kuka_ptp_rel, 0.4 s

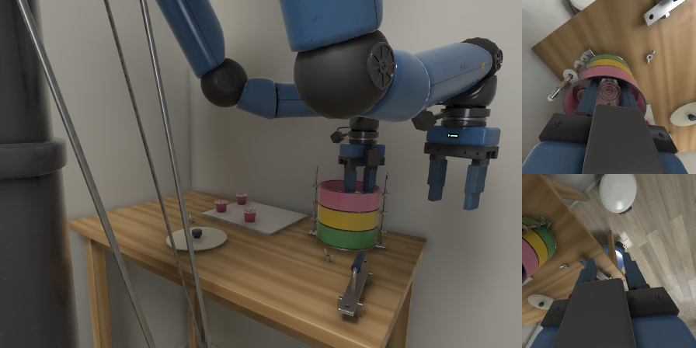R joints -6 12 92 0 -104 6, 509 -170 182, 0 0 -100, 0 -100 0, 50. L joints -20 20 73 0 -92 -83, 528 53 133, 0 0 -100, -98 22 0, 40. Torso joints 845. Base. Camera -47 -449 317, 51 84 -19, 86 -51 2

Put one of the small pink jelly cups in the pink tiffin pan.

R: PTP_REL {A1 0.00, A2 -0.06, A3 0.11, A4 0.00, A5 -0.03, A6 0.00}
L: PTP_REL {A1 -0.04, A2 -0.13, A3 0.82, A4 -0.03, A5 -0.64, A6 -0.05}
L: GRIP(51.1)
